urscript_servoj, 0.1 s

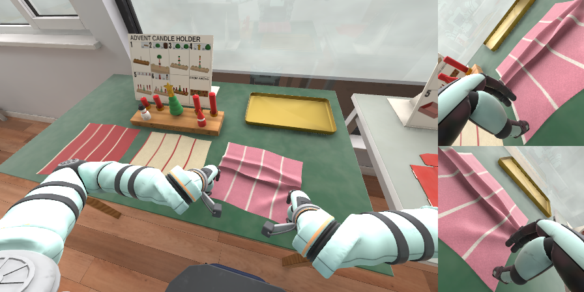R joints 69 47 -75 144 82 -141 162, 376 -102 36, 2 0 -100, 99 -10 2, 36, tips 13 15 104, 18 64 105, 3 64 105. L joints 52 53 -57 144 65 -119 120, 399 125 36, 1 0 -100, -99 11 -1, 36, tips 13 -15 104, 18 -64 105, 4 -63 105. Torso joints 158. Base. Head 15 38. Camera 200 23 504, 59 20 -78, 25 -97 -6
servoj([1.2052, 0.8172, -1.3171, 2.5133, 1.4234, -2.4626, 2.8261]) # right
rq_move(140) # right
set_thumb([0.013, 0.015, 0.104]) # right
set_index([0.018, 0.064, 0.105]) # right
set_middle([0.003, 0.064, 0.105]) # right
servoj([0.9144, 0.9313, -0.9921, 2.5061, 1.1259, -2.0850, 2.0917]) # left
rq_move(141) # left
set_thumb([0.013, -0.015, 0.104]) # left
set_index([0.018, -0.064, 0.105]) # left
set_middle([0.004, -0.063, 0.105]) # left
set_torso([0.158])
set_base([0.000, 0.000, 0.0000])
set_head([0.2629, 0.6619])

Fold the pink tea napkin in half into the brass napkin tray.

servoj([1.1828, 0.8124, -1.3252, 2.5021, 1.3813, -2.4461, 2.8042]) # right
servoj([0.8969, 0.9240, -1.0069, 2.4896, 1.0682, -2.0607, 2.0685]) # left
set_index([0.018, -0.063, 0.105]) # left
set_head([0.2650, 0.6620])
